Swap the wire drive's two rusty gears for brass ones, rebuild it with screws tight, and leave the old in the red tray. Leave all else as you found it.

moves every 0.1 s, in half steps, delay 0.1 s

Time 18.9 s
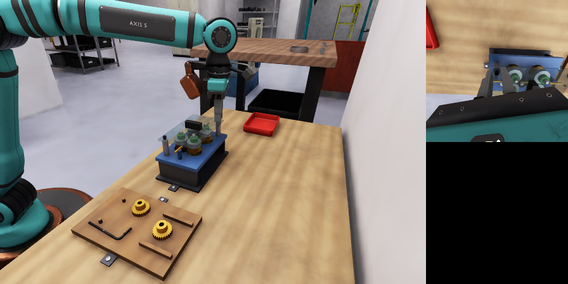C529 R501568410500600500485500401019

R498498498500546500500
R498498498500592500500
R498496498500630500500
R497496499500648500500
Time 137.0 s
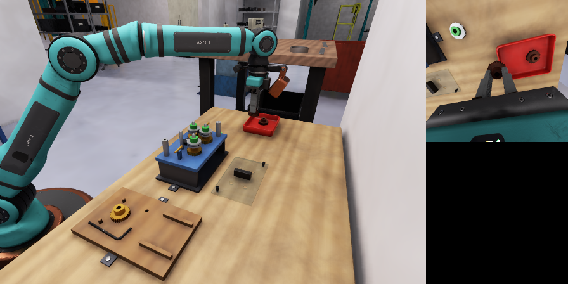C529 R537577450500600499541501591023

R546536547
R525518526
hold
hold
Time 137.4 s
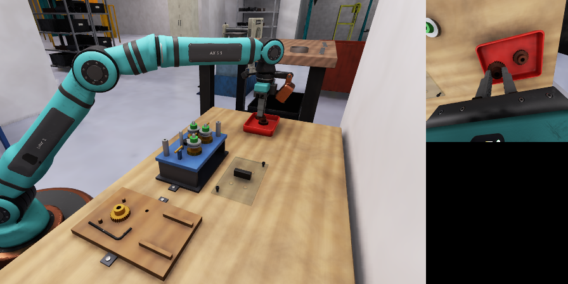C529 R544584458500600500541500591023

hold
hold
R497512499
R497530499
R497552499
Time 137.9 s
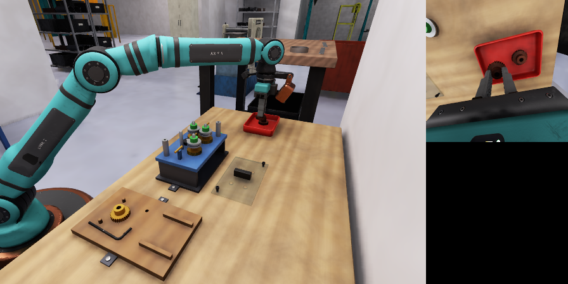C529 R544584458500600500541500591023

R497564499
R497558499
R497542499
R497522499
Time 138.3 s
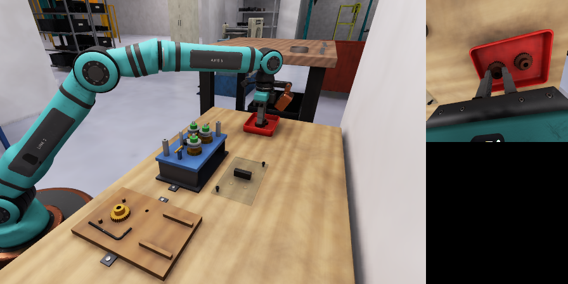C529 R544593458500600500541500591023

hold
hold
hold
R499498498502500499513
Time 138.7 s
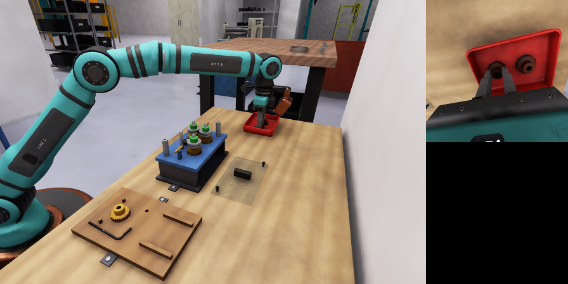C529 R544596458500600500541500591023

hold
hold
R497496499
R497488499
R497474499
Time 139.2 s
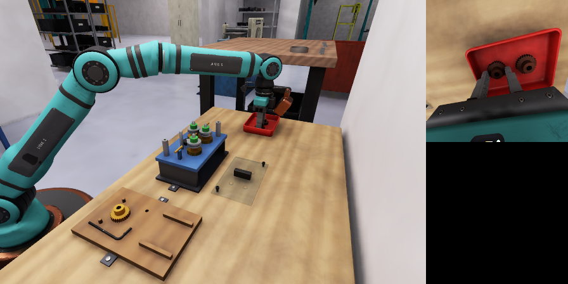C529 R544596458500600500541500591036

R495452494
R489426485
R477410464
R459404435
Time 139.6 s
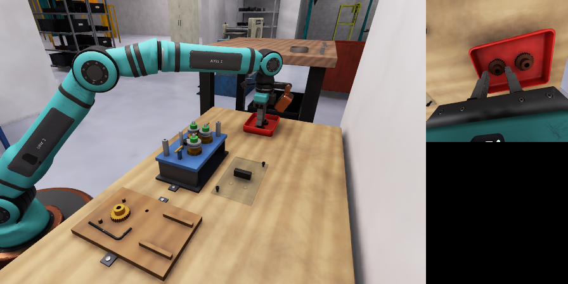C529 R544590457500600500541500591036

R445408408
R436412393
R433418386
R431422382
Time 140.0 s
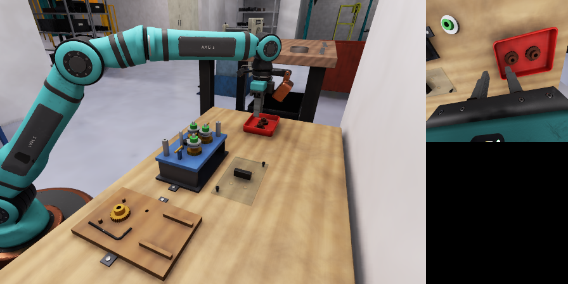C529 R537578446500600501541499591036

R428426381
R427434377
R423444374498500501503
R423456370
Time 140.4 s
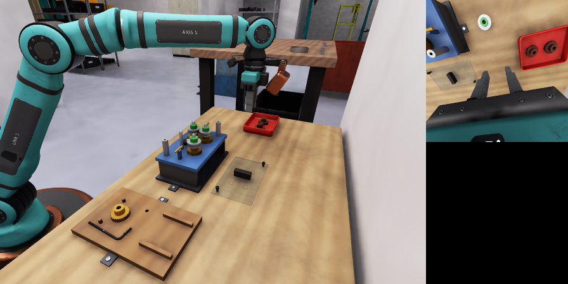C529 R527566428500600501541499591036

R423470368
R422480366
R419490365
R419494365
